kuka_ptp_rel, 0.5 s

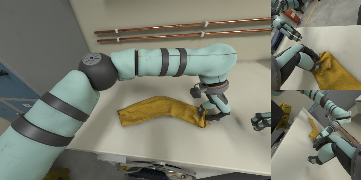R joints 22 81 20 118 148 -88 -11, 439 -283 49, 7 23 -97, 29 92 24, 32, tips 12 17 104, 18 61 105, 3 62 105. L joints 125 20 -84 71 144 -78 -13, 485 -154 15, 7 21 -97, 30 93 22, 9, tips 13 -29 104, 18 -50 105, 4 -51 105. Torso joints 104. Base. Head 15 24. Camera 254 22 329, 70 24 -67, 24 -97 -9

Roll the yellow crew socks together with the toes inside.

R: GRIP(32.3)
L: PTP_REL {A1 0.36, A2 -0.06, A3 -0.34, A4 0.05, A5 -0.10, A6 -0.51, A7 0.38}
L: GRIP(0.8)
L: SET_thumb({thumb_x 0.1, thumb_y 1.2, thumb_z -0.4})
L: SET_index({index_x -0.2, index_y 5.3, index_z -0.2})
L: SET_middle({middle_x 0.0, middle_y 4.1, middle_z -0.3})
